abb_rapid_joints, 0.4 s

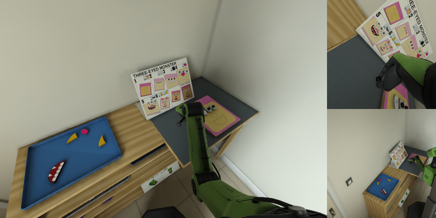R joints 22 1 102 -84 -29, 593 -184 70, 12 -31 -94, 93 37 0, 6, tips 16 31 124, 16 61 126, 7 44 68, -10 41 61. Torso joints 682. Base. Head -7 46. Camera 130 -9 638, 69 -8 -72, -12 -99 0
MoveAbsJ [22.5,1.3,102.1,-83.5,-28.5], vmax, fine, tool0;
g_MoveTo 6.4;
Set_thumb [15.8,31.1,124.2];
Set_index [15.7,60.6,126.1];
Set_middle [6.9,44.3,68.0];
Set_ring [-9.8,41.3,60.6];
Set_torso [681.6];
Set_base [0.0,0.0,0.0];
Set_head [-6.7,45.8];

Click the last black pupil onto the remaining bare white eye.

MoveAbsJ [31.1,7.9,92.1,-82.8,-20.6], vmax, fine, tool0;
g_MoveTo 0.0;
Set_thumb [15.6,35.9,122.6];
Set_index [16.4,55.5,124.8];
Set_middle [6.8,44.3,67.3];
Set_ring [-9.8,41.3,60.7];
